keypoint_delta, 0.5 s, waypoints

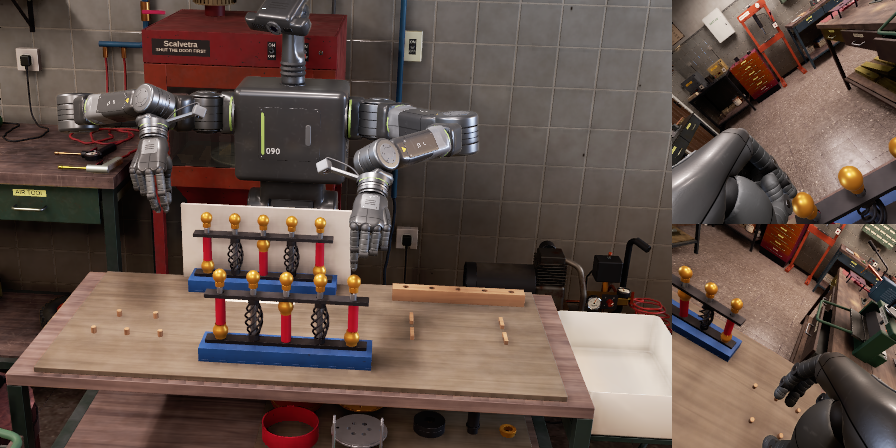R -351 620 1749, 14 99 -1, -7 0 -100, 37, tips 15 20 124, 24 73 125, 6 73 125, -10 40 66, -21 39 59. L 54 655 1517, -10 97 -20, 5 20 98, 0, tips 21 -44 80, 18 -48 124, 6 -44 74, -10 -40 66, -22 -39 60. Base. Camera 1755, 1 35 94, 100 -3 0

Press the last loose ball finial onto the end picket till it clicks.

R500500501500500504499499495t500500500i500500500m500500500r500499499l500500500 L502529501500501499500501499t500500500i499497501m500500500r500500501l499500501 B500500500
